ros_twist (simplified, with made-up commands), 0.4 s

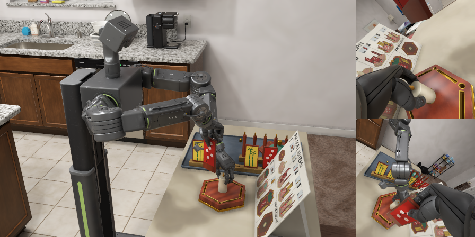R 491 -188 302, 0 0 -100, 50 86 0, 2, tips 13 31 104, 18 45 105, 2 44 105, -8 34 56, -18 33 50. L 534 -101 88, 1 2 -100, -76 65 0, 30, tips 14 -18 104, 19 -61 105, 4 -61 105, -8 -34 56, -18 -33 50. Base. Camera 669 -1398 979, -22 88 -43, 97 23 -2

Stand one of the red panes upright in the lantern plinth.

right_twist: {linear: {x: 0.000, y: 0.000, z: 0.000}, angular: {x: 0.00, y: 0.00, z: 0.00}}
right_gripper: {position: 0.000}
right_thumb: {thumb_x: 0.000, thumb_y: 0.000, thumb_z: 0.000}
right_index: {index_x: 0.000, index_y: 0.000, index_z: 0.000}
right_middle: {middle_x: 0.000, middle_y: 0.000, middle_z: 0.000}
right_ring: {ring_x: 0.000, ring_y: 0.000, ring_z: 0.000}
right_little: {little_x: 0.000, little_y: 0.000, little_z: 0.000}
left_twist: {linear: {x: -0.001, y: 0.001, z: -0.022}, angular: {x: 0.00, y: 0.00, z: 0.00}}
left_gripper: {position: 0.015}
left_thumb: {thumb_x: 0.000, thumb_y: 0.000, thumb_z: 0.000}
left_index: {index_x: 0.000, index_y: 0.000, index_z: 0.000}
left_middle: {middle_x: 0.000, middle_y: 0.000, middle_z: 0.000}
left_ring: {ring_x: 0.000, ring_y: 0.000, ring_z: 0.000}
left_little: {little_x: 0.000, little_y: 0.000, little_z: 0.000}
cmd_vel: {linear: {x: 0.000, y: 0.000}, angular: {z: 0.000}}
